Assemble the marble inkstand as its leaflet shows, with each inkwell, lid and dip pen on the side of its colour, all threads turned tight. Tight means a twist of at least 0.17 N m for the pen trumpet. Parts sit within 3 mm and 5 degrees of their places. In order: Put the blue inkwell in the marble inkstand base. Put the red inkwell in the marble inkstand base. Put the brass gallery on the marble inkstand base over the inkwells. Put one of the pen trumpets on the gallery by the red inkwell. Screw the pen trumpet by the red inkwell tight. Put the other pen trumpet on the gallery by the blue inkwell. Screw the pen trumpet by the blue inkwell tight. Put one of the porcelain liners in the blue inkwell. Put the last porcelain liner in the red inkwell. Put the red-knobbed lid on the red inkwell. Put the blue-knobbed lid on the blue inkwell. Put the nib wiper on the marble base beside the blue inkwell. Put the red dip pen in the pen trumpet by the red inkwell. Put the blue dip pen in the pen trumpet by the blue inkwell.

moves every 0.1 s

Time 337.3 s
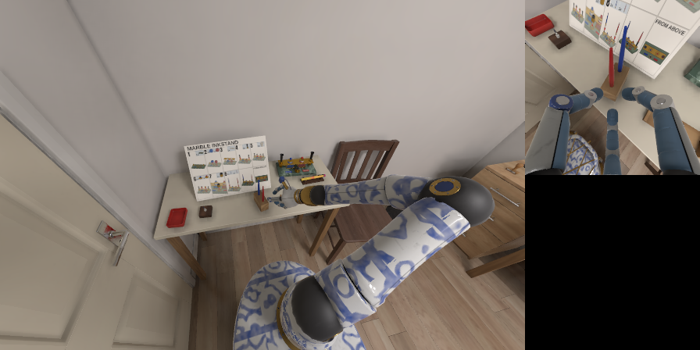C544 R514661373439565546578538550033t500476647i521512646m479512647e592568298

R486509510t500502499i499500500m502499499
R482511513t500504499i496498498m505497498
R481511514t500498501i501501501m498501501
R483508512
R488505508t500498501
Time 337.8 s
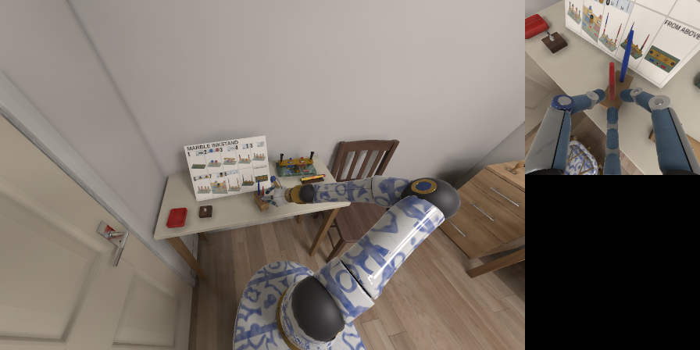C544 R505667379439565545578539550026t500479646i518511646m483510646e594579308

R493503505
R497501503
hold
hold
R500500499500500501500
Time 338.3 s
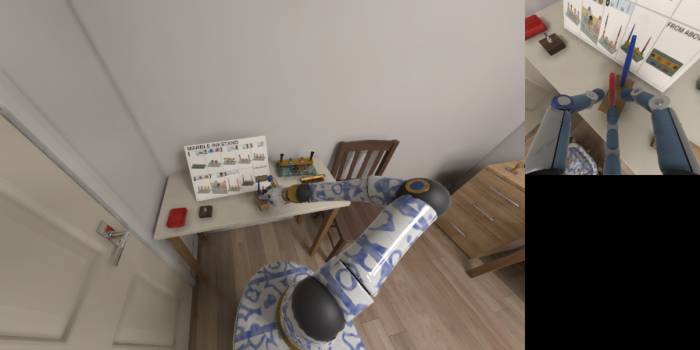C544 R503668381439565546578538550028t500478647i519511646m481511646e594581310

R500500500
hold
Rt500503501i498498500
hold
Rt500503501
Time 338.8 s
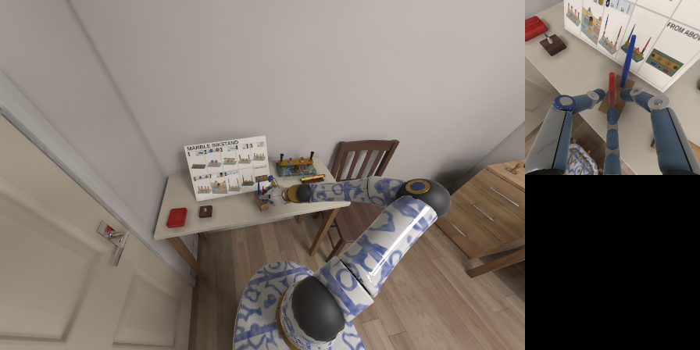C544 R503668381438564546577539550026t500480647i518510646m481511646e594581310

Rt500504500i497499500
Rt500504500i497499500
Rt500505499
Rt500505499i498498500
Ri498498500
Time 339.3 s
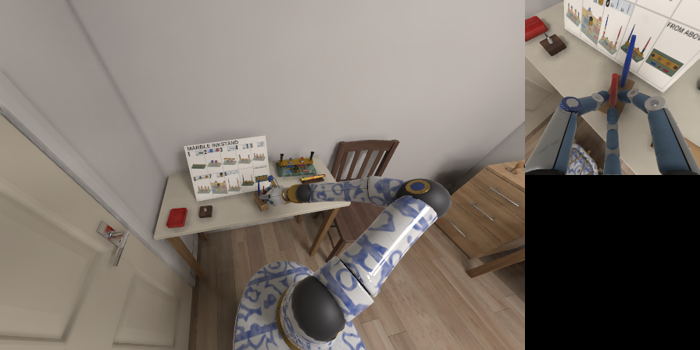C544 R503668381438564546577539550018t500487647i514508647m481511646e594581310

Ri498498500
Ri497499500
Rt500502500
Rt500503500i497499500
hold
R500498500t500503499i498498500
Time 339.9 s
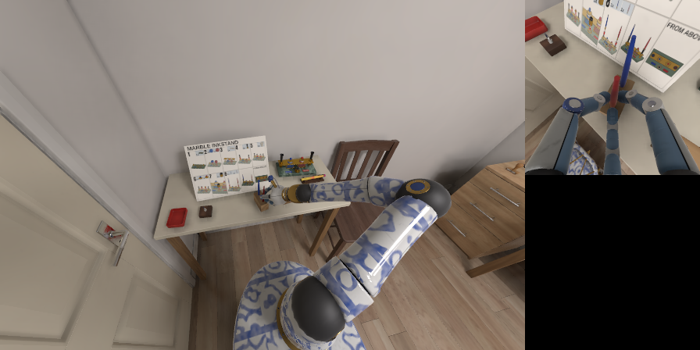C544 R503668381438564546577539550016t500489647i513508648m481511646e594581310

R500490500t500502499i498497500
R500479500500501500500t500501498i497496499
R504463504499503499500
R509451510498506498500e439421480
R518453521497510497500e425426480
